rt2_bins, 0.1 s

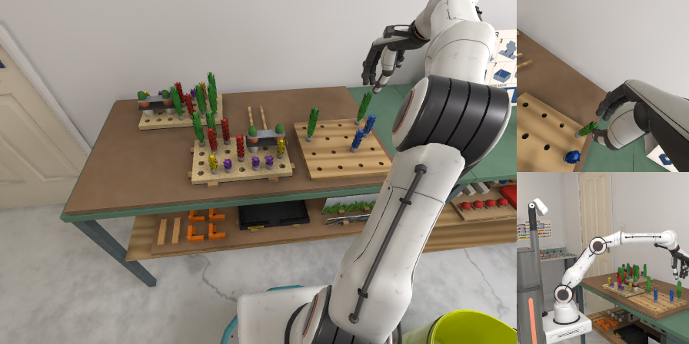R 727 -310 207, 0 0 -100, 100 1 0, 30, tips 21 41 177, 34 92 178, 9 92 178, -14 57 94, -30 56 84. Base. Camera 19 147 629, 65 -6 -76, -10 -100 0

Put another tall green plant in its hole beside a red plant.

0 128 128 126 128 128 128 199 128 128 128 128 128 128 128 128 128 128 128 128 128 128 128 128 128 128
